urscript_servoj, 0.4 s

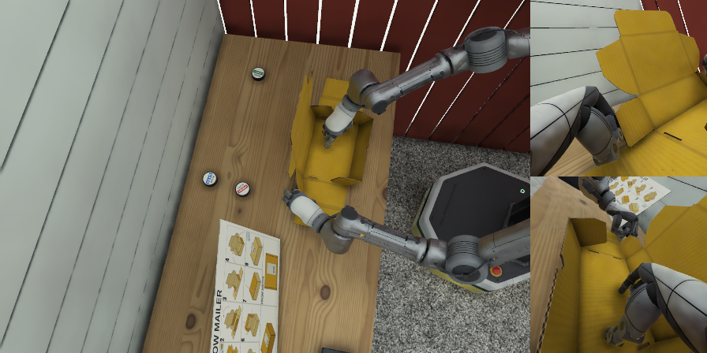R joints 62 -2 -57 40 69 -45 -26, 711 153 18, 0 1 -100, 38 93 1, 46, tips 12 8 133, 16 93 135, 7 47 80, -11 43 71. L joints 21 29 0 69 83 -28 -39, 758 393 31, 53 -40 -75, -81 0 -58, 0, tips 22 -48 87, 19 -52 135, 7 -47 80, -11 -44 71. Torso joints 781. Base. Camera 570 771 1388, 21 -27 -94, -89 -45 -7
servoj([1.0859, -0.0279, -1.0028, 0.7061, 1.2004, -0.7888, -0.4593]) # right
rq_move(142) # right
set_thumb([0.012, 0.008, 0.133]) # right
set_index([0.016, 0.093, 0.135]) # right
set_middle([0.007, 0.047, 0.080]) # right
set_ring([-0.011, 0.043, 0.071]) # right
servoj([0.3593, 0.5038, 0.0055, 1.2019, 1.4551, -0.4918, -0.6735]) # left
rq_move(255) # left
set_thumb([0.022, -0.048, 0.087]) # left
set_index([0.019, -0.052, 0.135]) # left
set_middle([0.007, -0.047, 0.080]) # left
set_ring([-0.011, -0.044, 0.071]) # left
set_torso([0.781])
set_base([0.000, 0.000, 0.0000])

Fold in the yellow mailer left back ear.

servoj([1.0910, -0.0538, -1.0022, 0.6393, 1.2248, -0.7736, -0.5015]) # right
rq_move(141) # right
set_thumb([0.012, 0.011, 0.134]) # right
set_index([0.014, 0.102, 0.134]) # right
set_middle([0.007, 0.048, 0.080]) # right
set_ring([-0.011, 0.043, 0.072]) # right
servoj([0.2183, 0.4566, -0.0448, 1.5174, 0.9065, -0.5302, -0.2226]) # left
set_thumb([0.023, -0.048, 0.087]) # left
set_index([0.018, -0.051, 0.135]) # left
set_ring([-0.011, -0.043, 0.072]) # left
set_torso([0.780])
set_base([0.000, 0.000, 0.0004])
